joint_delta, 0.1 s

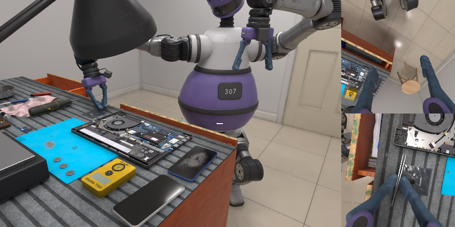R joints 77 125 -85 115 111 -70 125, 243 -570 777, 26 23 -94, 65 -76 0, 5. L joints 118 3 -92 76 118 -96 75, 443 -45 968, 0 0 -100, 0 100 0, 100. Torso joints 38. Camera 1191 -418 1126, -92 13 -38, 13 99 1

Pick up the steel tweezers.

R502501507500502491502503 L501499501498501498499500 T499
